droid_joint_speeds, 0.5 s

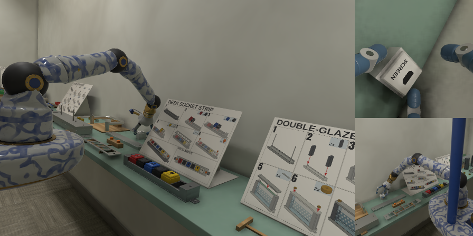R joints -24 66 3 62 -127 -42 143, 613 431 51, 6 66 -75, 90 29 33, 69, tips 0 -43 147, 37 21 146, -37 21 147. Torso joints 542. Base. Camera 92 -790 338, 53 84 -15, 85 -52 10

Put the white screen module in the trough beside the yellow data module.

[0.00, 0.01, 0.00, -0.01, 0.00, 0.00, 0.00, 0.60, 0.000, 0.018, 0.000, -0.014, -0.008, 0.000, 0.013, -0.008, 0.000, 0.000, 0.000, 0.000, 0.000]
